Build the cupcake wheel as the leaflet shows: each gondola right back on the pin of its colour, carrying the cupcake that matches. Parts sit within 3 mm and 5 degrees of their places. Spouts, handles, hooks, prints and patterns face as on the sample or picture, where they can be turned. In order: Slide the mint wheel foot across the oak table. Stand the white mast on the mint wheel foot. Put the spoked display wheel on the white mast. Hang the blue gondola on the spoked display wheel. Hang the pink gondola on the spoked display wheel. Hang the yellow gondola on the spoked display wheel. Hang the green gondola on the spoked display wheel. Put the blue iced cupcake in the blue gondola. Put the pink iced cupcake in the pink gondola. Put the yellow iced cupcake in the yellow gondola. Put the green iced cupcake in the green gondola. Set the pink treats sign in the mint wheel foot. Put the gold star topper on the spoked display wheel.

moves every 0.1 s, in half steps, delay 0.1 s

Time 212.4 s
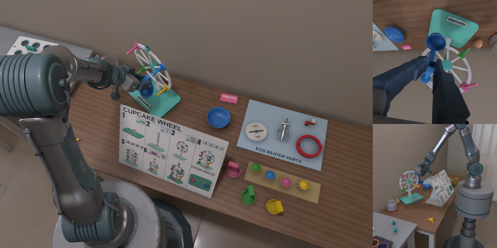C565 R452724404539581544430496571016e428600315

R527496521
R534496528
R537498531
R534496531500500500500
R528498525
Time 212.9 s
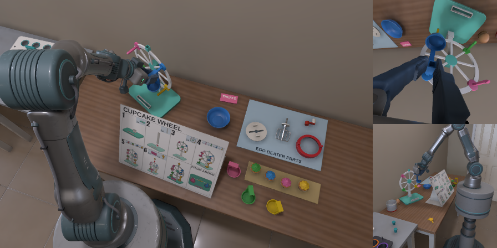C565 R459724411539581544430496571016e431601319

R521496518
R513496510
R506496503
hold
hold
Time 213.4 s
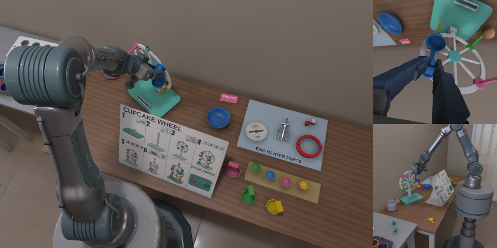C565 R463724415539581544430496571016e433603322

hold
hold
hold
R501500499
R501504499500500500520
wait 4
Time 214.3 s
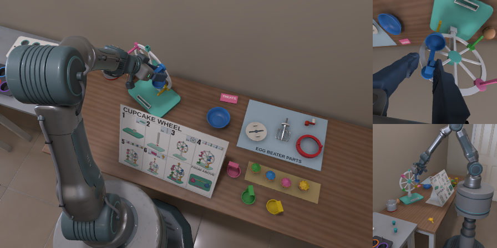C565 R463725416539581544430496571036e433603323

hold
hold
R499496499
R497494497
R493484493
